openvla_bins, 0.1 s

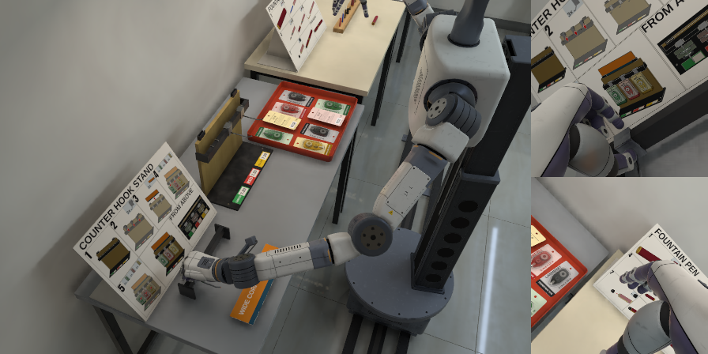R 322 -619 1738, 0 69 72, -98 -14 14, 96, tips 15 -12 123, 21 106 124, 4 106 125, -13 107 122, -28 104 102. L -204 272 1299, -35 53 77, 85 52 3, 17, tips 15 -25 124, 15 -70 125, 6 -44 74, -10 -40 66, -22 -39 60. Base. Camera 1182, 0 -69 -72

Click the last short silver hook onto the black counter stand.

128 128 128 128 128 128 255 128 128 128 128 128 128 128 128 128 128 128 128 128 128 128 128 128 128 128 128 128 45 128 128 128 128 128 128 128 128 128 128 128 128 128 128 128 128 128 128
